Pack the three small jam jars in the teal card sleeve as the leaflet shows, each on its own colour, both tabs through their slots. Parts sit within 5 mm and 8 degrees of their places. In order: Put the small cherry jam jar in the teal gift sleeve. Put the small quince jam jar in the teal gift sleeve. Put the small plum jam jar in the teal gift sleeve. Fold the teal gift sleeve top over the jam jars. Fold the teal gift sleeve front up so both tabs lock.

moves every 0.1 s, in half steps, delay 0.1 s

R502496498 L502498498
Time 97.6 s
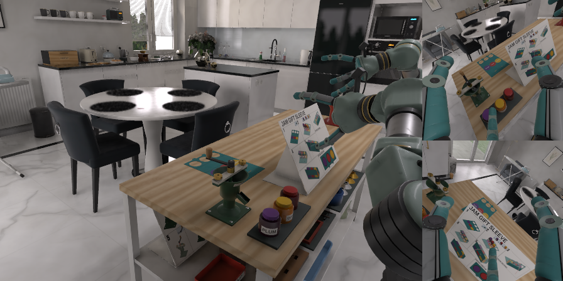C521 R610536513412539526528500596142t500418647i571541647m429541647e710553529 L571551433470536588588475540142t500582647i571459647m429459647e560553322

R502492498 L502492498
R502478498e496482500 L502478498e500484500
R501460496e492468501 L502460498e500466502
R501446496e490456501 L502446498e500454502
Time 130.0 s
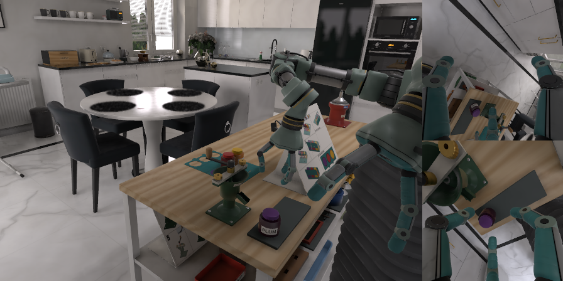C521 R552602441489599501596511474073t500456646i538522646m462522647e564530509 L549560345447584489427448456142t500582647i571459647m429459647e608535292

R471574427498500480500
R467564450498500486500
R476546467497500492500
R486524484498500496500
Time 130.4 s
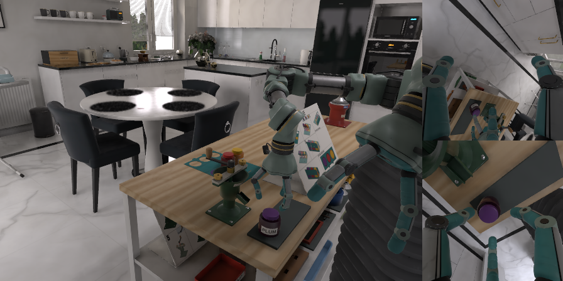C521 R547613431499600501597501474073t500456646i538522646m462522647e560538499 L548561345447584489427448456142t500582647i571459647m429459647e608535292

hold
hold
hold
hold
hold
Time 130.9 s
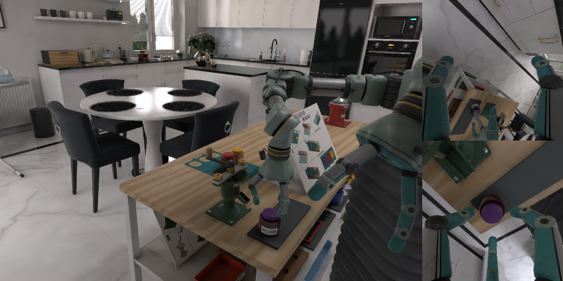C521 R546615429500600500597500474073t500456646i538522646m462522647e560540496 L549560345447584489427448456142t500582647i571459647m429459647e608535292

R502498504
R503498506
R501498508
hold
hold
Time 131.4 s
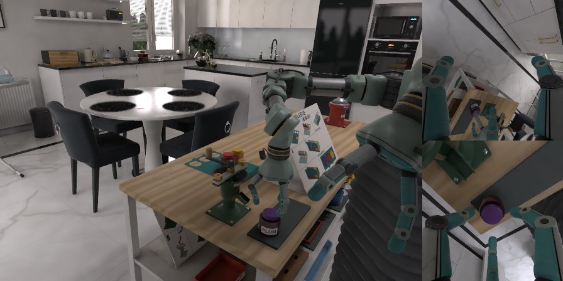C521 R546616430500600500597500474073t500456646i538522646m462522647e560541497 L549560345447584489427448456142t500582647i571459647m429459647e608535292

R502498502
hold
Rt500501500i499499500m501499500
R502506502t500505500i496497500m504498500
R502518502
R502528500t500505500i496498500m504498500
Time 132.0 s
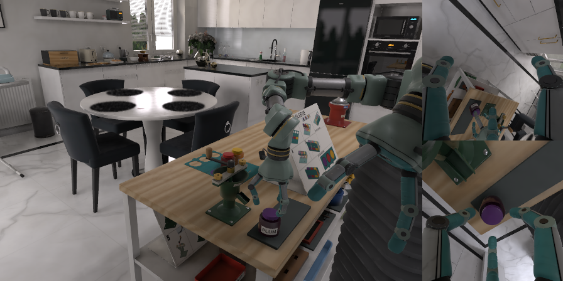C521 R546616430500600500597500474068t500458646i536521646m463521647e560541497 L549560345447584489427448456142t500582647i571459647m429459647e608535292

R502530500t500505500i496498500m504498500
R502526500t500505500i496498500m504497500
R502522502500498500500t500505500i496498500m504497500
R502512502t500505500i496498500m504497500
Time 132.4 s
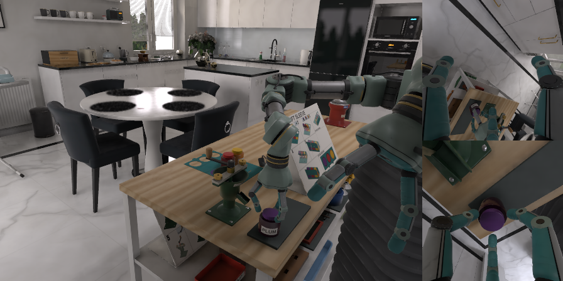C521 R546622429500600500597500474056t500465646i531518646m468518647e560545496 L549561345447584489427448456142t500582647i571459647m429459647e608535292

Rt500504500i496498500m505498500
Rt500504500i496498500m505498500
Rt500504500i496498500m505498500
Rt500499500i496498500m504497500
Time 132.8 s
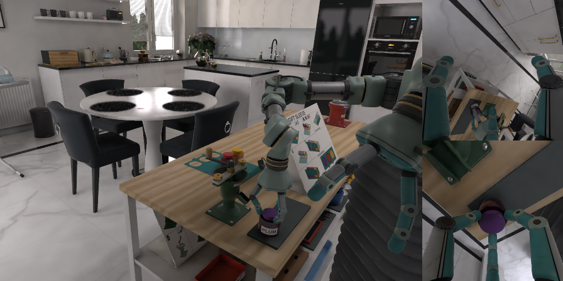C521 R545623429500600500597500475046t500469647i527516647m474516647e560546496 L549560345447584489427448456142t500582647i571459647m429459647e608535292

Rt500499500i496498500m500499500
Rt500505499i495497499m506496498
Rt500513496i488493495m514493494
R502490502t500518493i480489490m521488490
R502476502i480488490m521488490
R505452505t500516494
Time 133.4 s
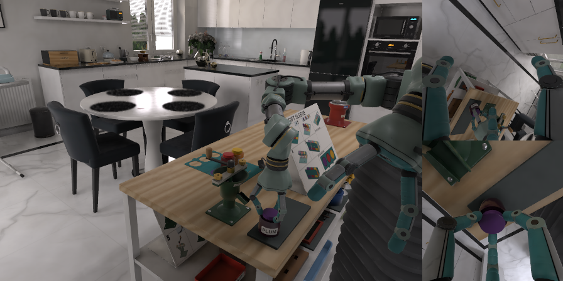C521 R546623430500600500597500475042t500471646i525514646m475515646e560545496 L548561345447584489427448456142t500582647i571459647m429459647e608535292

R508430513500498500500
R521422538500490500500
R539428570500482500500
R554442596500474500500
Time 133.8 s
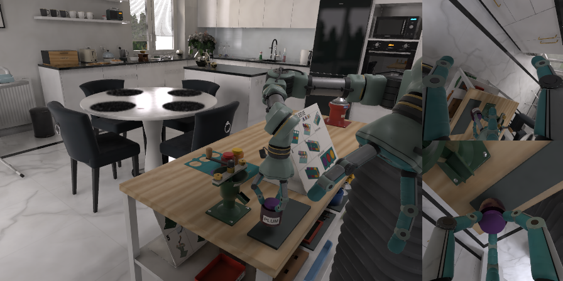C521 R548612433500600500598500479042t500471646i525514646m475515646e562536503 L549561345447584489427448456142t500582647i571459647m429459647e608535292

R560452607500472500500
R557458614500468500500
R545460617500468500500i480490490
R519468621500466498500
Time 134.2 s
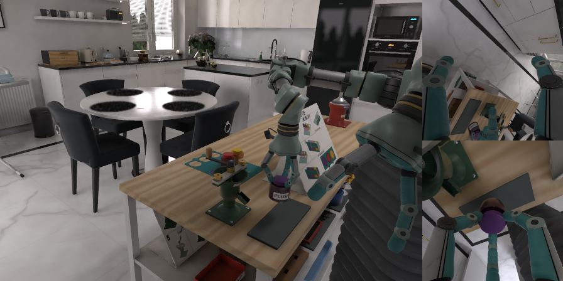C521 R557604450499600500600501494042t500471646i525514646m475515646e568531518 L549560345447584489427448456142t500582647i571459647m429459647e608535292

R491476620500466498500
R460486618500468498500
R442492614502470500500e554488560
R429496610502470500500e542492543
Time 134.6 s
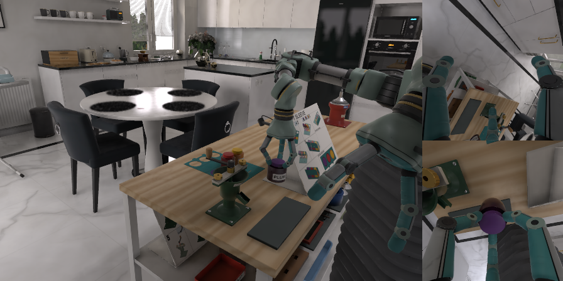C521 R556600472500600499599500515042t500471646i524515646m475515646e581528537 L549560345447584489427448456142t500582647i571459647m429459647e608535292

R427500606502468502500e530494529
R424502602500468502500
R420506601500470502500
R417508597500470500500
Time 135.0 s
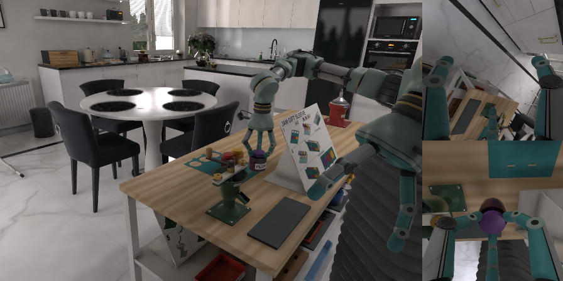C521 R541601494500600499593500536042t500471646i524515646m475515646e589527545 L548560345447584489427448456142t500582647i571459647m429459647e608535292

R415510597502470502500
R417510595502468502500
R417510595502470502500
R424508588500472502500
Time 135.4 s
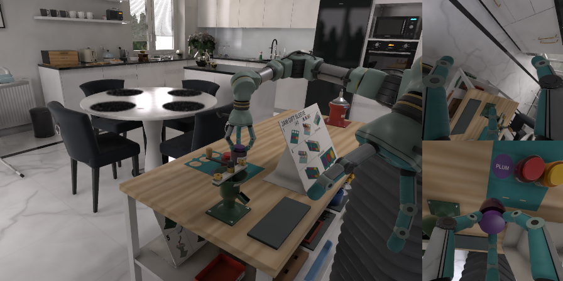C521 R527603510500600500586500551042t500471646i524515646m475515646e587528544 L548560345447584488427448456142t500582647i571459647m429459647e608535292

R431506577500474502500
R447504561500480502500
R461502545502484502500
R479500527
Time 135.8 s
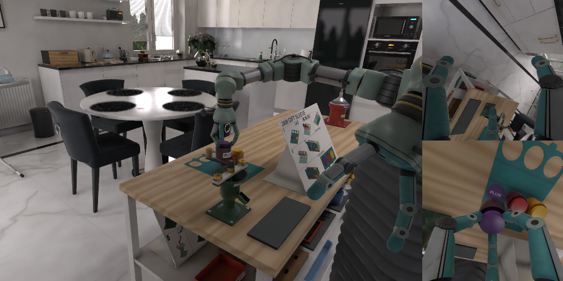C521 R513605526500600499576500565042t500471646i524515646m475515646e581532537 L548560345447584488427448456142t500582647i571459647m429459647e608535292

R491496511
hold
hold
Ri481490491m522489490
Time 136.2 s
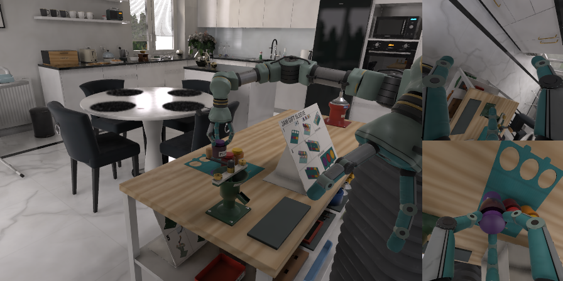C521 R511606528500600500574500567042t500471646i524515646m475515646e580532536 L549560345447584488427448456142t500582647i571459647m429459647e608535292

hold
R504494498
R505494495
hold
hold
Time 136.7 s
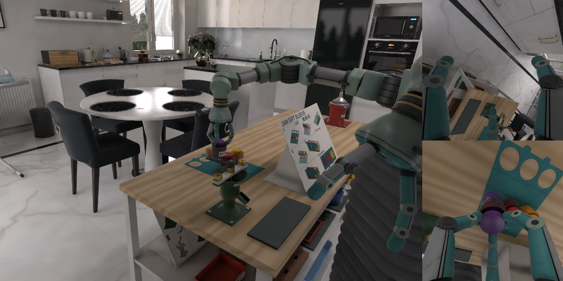C521 R511606528500600500574500567042t500471646i524515646m475515646e580532537 L548560345447584488427448456142t500582647i571459647m429459647e608535292

hold
R502514498
R502534500
R502560500
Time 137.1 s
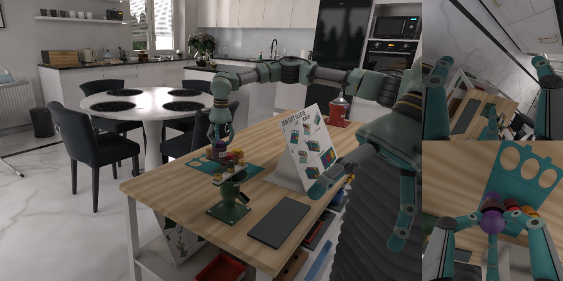C521 R511607528500600500574500567042t500471646i524515646m475515646e580532536 L549560345447584488427448456142t500582647i571459647m429459647e608535292

R502570500498500500500
R502568498
R504556500
R504538500
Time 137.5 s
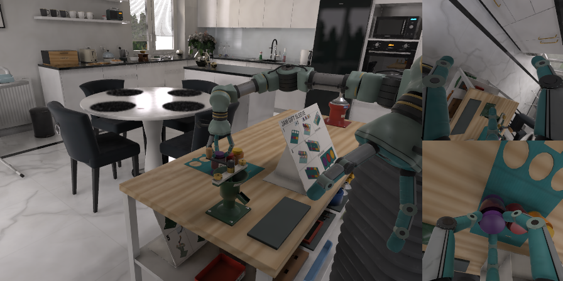C521 R510620528500600499574500567042t500471646i524515646m475515646e578540535 L548560345447584488427448456142t500582647i571459647m429459647e608535292

R504526500
hold
Ri480491491
hold
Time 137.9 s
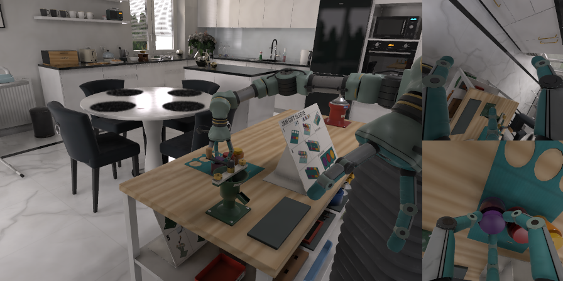C521 R510625528500600499574500567042t500471646i524515646m475515646e578544534 L549560345447584488427448456142t500582647i571459647m429459647e608535292

hold
R504498500t500508498i490495497m511494496
Rt500499500i500499500m501500500
Rt500498500i501500500m499501500
Rt500497500i502501500m498501500
Rt500497500i503502500m497502500
Rt500492500i507504500m493504500
Rt500489500i511506500m489506500
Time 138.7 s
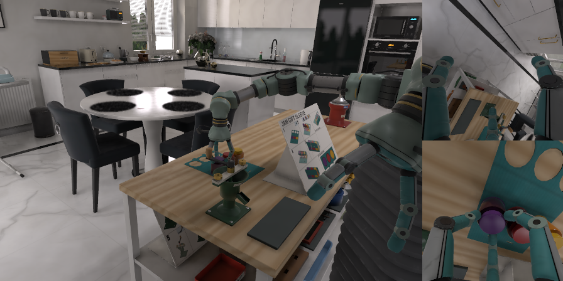C521 R511626528500600499574500567052t500465646i529517646m471517647e578544534 L549560345447584489427448456142t500582647i571459647m429459647e608535292

hold
Rt500494500
hold
hold
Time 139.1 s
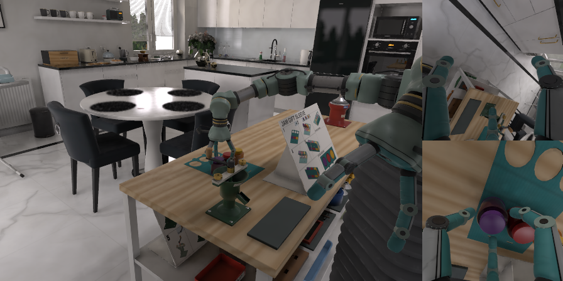C521 R511626528500600499574500567072t500456646i538522646m462522646e578544534 L549560345447584489427448456142t500582647i571459647m429459647e608535292

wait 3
R502484498
R502462498
R503432494500502502500
R508406485500506504500
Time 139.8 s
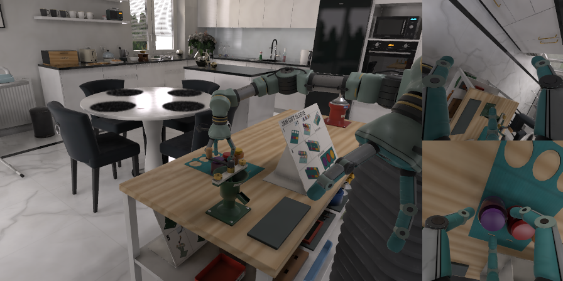C521 R510620527500600499575501567072t500456646i538522646m462522646e578540535 L548560345447584489427448456142t500582647i571459647m429459647e608535292

R514392470499514506500
R522392449497526510500
R526396434498534514500
R529398426496536517500e529446519
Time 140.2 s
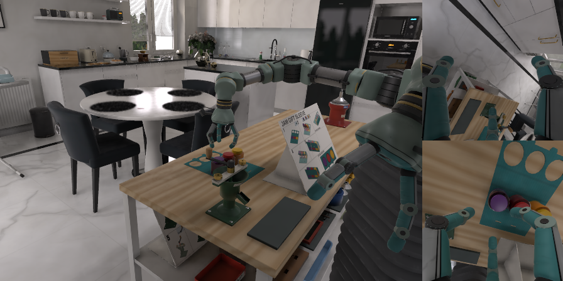C521 R513601520493600499583506556072t500456646i538522646m462522646e584530541 L549560345447584489427448456142t500582647i571459647m429459647e608535292

R529400424494538519500
R529404424494538519500
R529410426492538517500
R527416428490538517500
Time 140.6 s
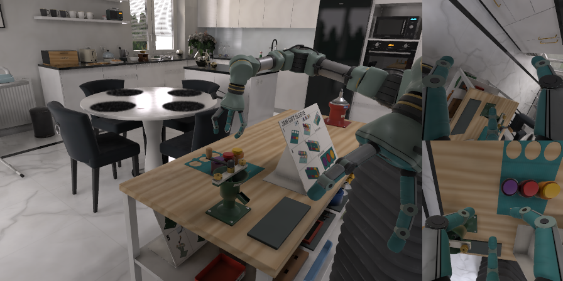C521 R518584506481598499592518535072t500456646i538522646m462522646e589521543 L549560345447584489427448456142t500582647i571459647m429459647e608535292

R526426432488538518500
R524434436488538518500
R525444438488538518500
R523450441486538518500
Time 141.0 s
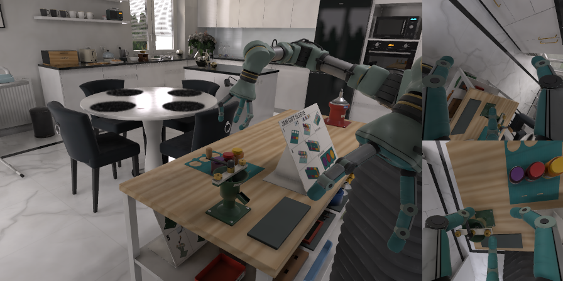C521 R521573495471596498595529513072t500456646i538522646m462522646e591518544 L549560345447584489427448456142t500582647i571459647m429459647e608535292

R523456441484536518500
R523458443484536516500
R523460445484536516500
R523460445482536516500
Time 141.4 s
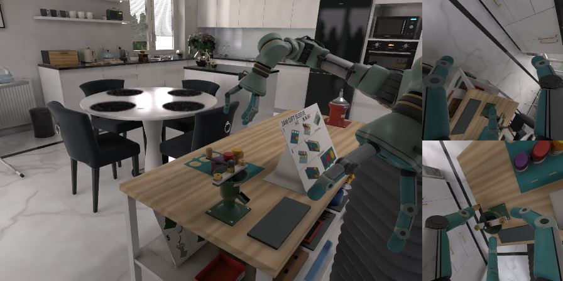C521 R525565484460591497591540488072t500456646i538522646m462522646e591515543 L549560345447584489427448456142t500582647i571459647m429459647e608535292

R521462445480534519500
R520462447480532517500
R519468455484528514500e487482479
R514476466487520512500e490482481
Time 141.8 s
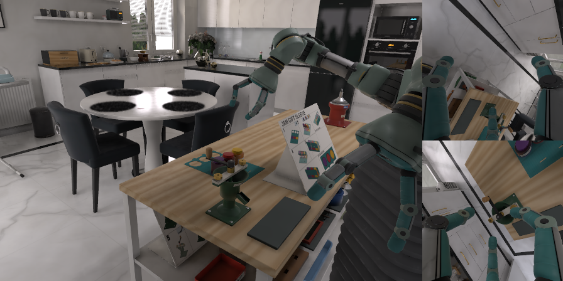C521 R528558475449586497581546464072t500456646i538522646m462522646e589513540 L549560345447584489427448456142t500582647i571459647m429459647e608535292

R511484478491512507500e492490487
R507490489
R504496498498502500500
hold
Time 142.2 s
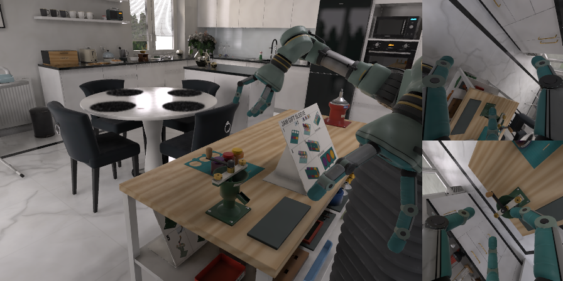C521 R529556471445584496576548456072t500456646i538522646m462522646e588510538 L549560345447584489427448456142t500582647i571459647m429459647e608535292

hold
hold
hold
R502498502
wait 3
B501503497
B502507493
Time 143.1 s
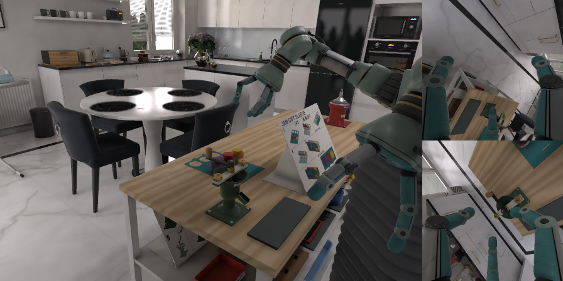C521 R529556471446584497576548456072t500456646i538522646m462522646e588510538 L548560345447584489427448456142t500582647i571459647m429459647e607535292

B503511490
B504514487
B505517484
B506520480
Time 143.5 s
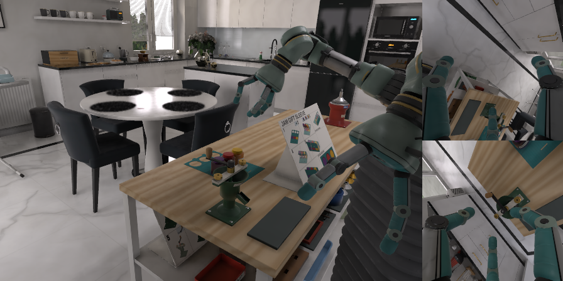C521 R529556471445584498575548453072t500456646i538522646m462522646e590510536 L545560344447584490425448459142t500582647i571459647m429459647e603535290

B507524477
B508527473
B509530470
B510533468
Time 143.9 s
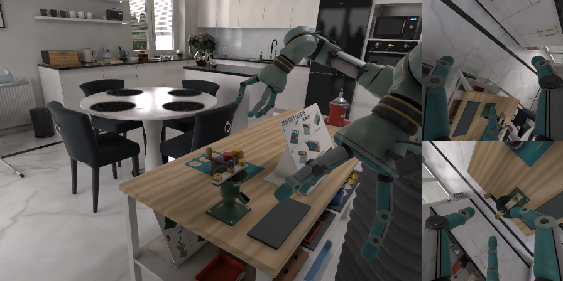C521 R531556469445584502571548448072t500456646i538522646m462522646e596510530 L537560342446584494423448464142t500582647i571459647m429459647e592535284

B511537465
B512540462
B514542458
B515545456
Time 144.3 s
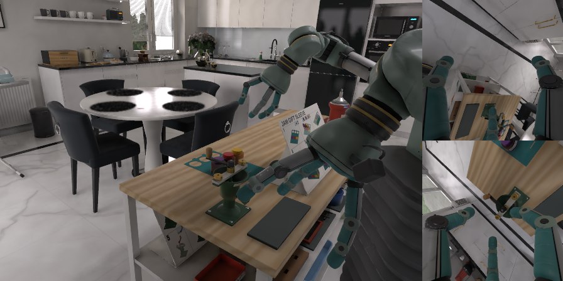C521 R532556467446584508565548441072t500456646i538522646m462522646e603510521 L525560340446584500419448473142t500582647i571459647m429459647e574535276

B515548453
R502498500 B516550451
B517552448
B518555446
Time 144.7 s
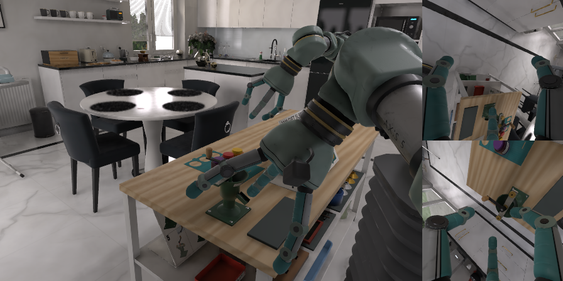C521 R534556464448584517554548431072t500456646i538522646m462522646e614510504 L506560340447584509416448486142t500582647i571459647m429459647e541535269

B519557444
B520559442
B520561440
B521563438
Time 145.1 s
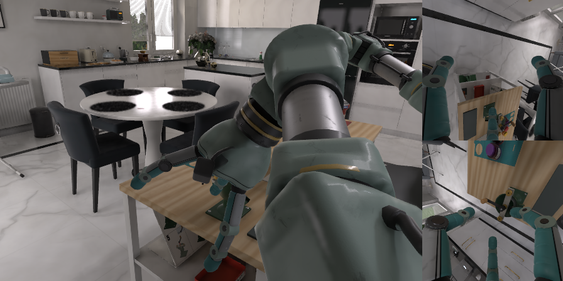C521 R536556460452584526542548423072t500456646i538522646m462522646e621510486 L486560343449584518415448501142t500582647i571459647m429459647e509535267

B522565436
B522566435
B523567434
B523568433
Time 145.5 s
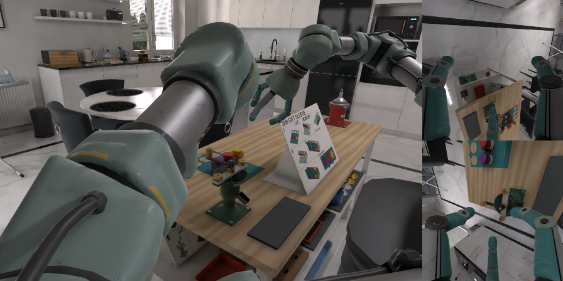C521 R536556455458584534526548416072t500456646i538522646m462522646e625510464 L465560349453584528416448517142t500582647i571459647m429459647e473535271

B524570431
B524571430
B525571430
B525571430
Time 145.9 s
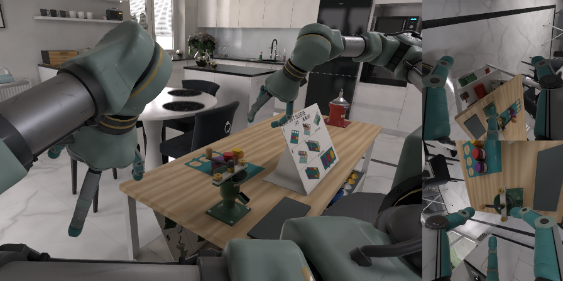C521 R536556450466584542508548412072t500456646i538522646m462522646e625510441 L445560361460584537422448534142t500582647i571459647m429459647e436535283

B525572429
B525572428
B525572429
B525572429
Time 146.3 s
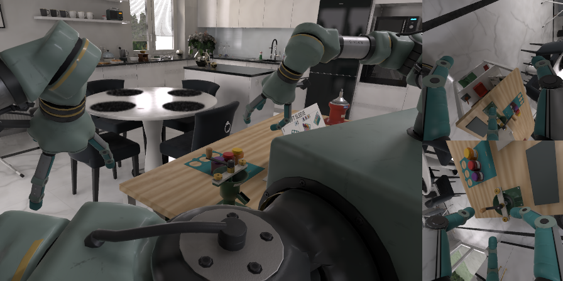C521 R535556446474584548492548412072t500456646i538522646m462522646e621510423 L429560376468584543429448548142t500582647i571459647m429459647e409535298

B524572429
B524572429
B524571430
B524570431
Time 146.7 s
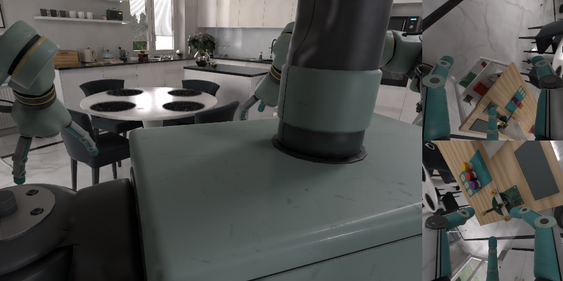C521 R532556441486584553471548417072t500456646i538522646m462522646e609510396 L413560398479584550443448563142t500582647i571459647m429459647e372535330

B524569432
B524568433
B523567434
B522566435
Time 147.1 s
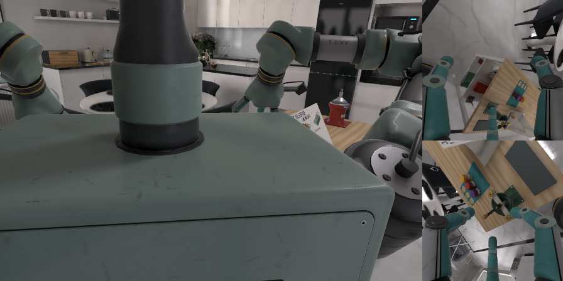C521 R529556437497584554455548424072t500456646i538522646m462522647e596510378 L403561419489584553457448574142t500582647i571459647m429459647e350535361

B521564437
B521562439
B520560440
B520559442
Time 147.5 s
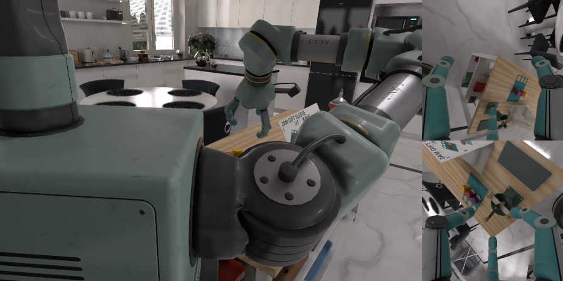C521 R526556434507584554442548434072t500456646i538522646m462522646e580510363 L399560440499584554471448580142t500582647i571459647m429459647e336535392

B519557444
B518554447
B517552449
B516550452
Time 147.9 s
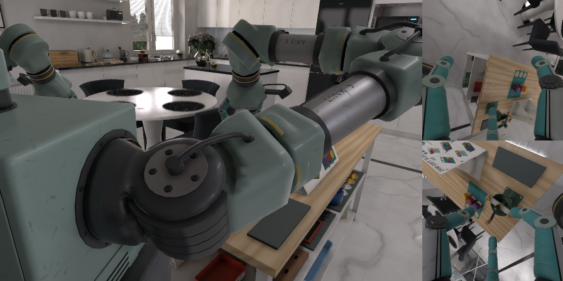C521 R523556433515584552433548443072t500456646i538522646m462522646e569510356 L398561456507584554483448584142t500582647i571459647m429459647e329535415

B515547454
B514544456
B513541459
B512538462
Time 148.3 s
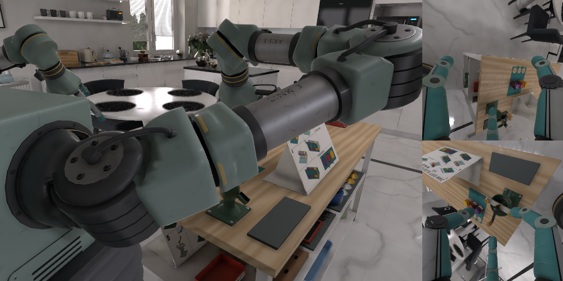C521 R520556431523584550425548454072t500456646i538522646m462522646e551510348 L399561473515584552496448585142t500582647i571459647m429459647e325535446

B511536466
B510533468
B509529471
B508526475
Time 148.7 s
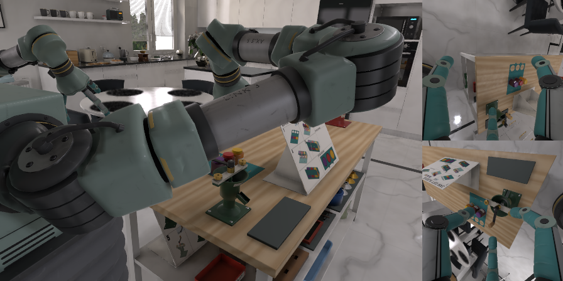C521 R517556431527584547421548461072t500456646i538522646m462522646e541510344 L402561484520584550504448585142t500582647i571459647m429459647e326535464

B507523478
B505520481
B504516484
B504513488
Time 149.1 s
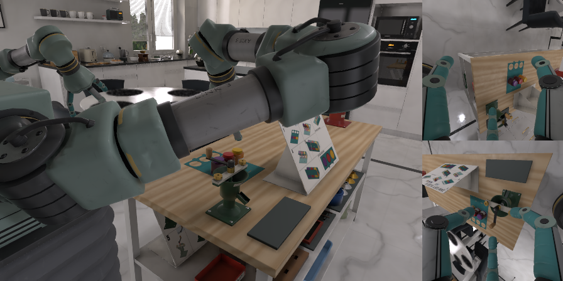C521 R516556431530584546419548465072t500456646i538522646m462522647e535510343 L404561490522584549508448585142t500582647i571459647m429459647e326535473

B503509491
B501506494
hold
hold
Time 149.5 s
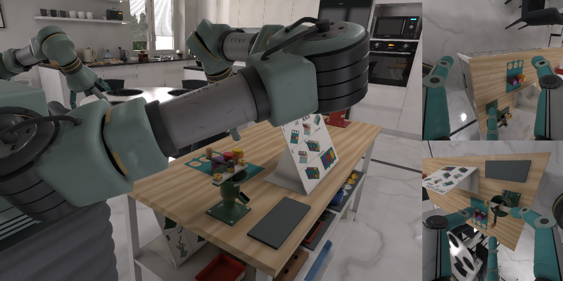C521 R516556431531584545418548467072t500456646i538522646m462522646e532510342 L405561493524584549511448585142t500582647i571459647m429459647e327535479

hold
hold
hold
hold
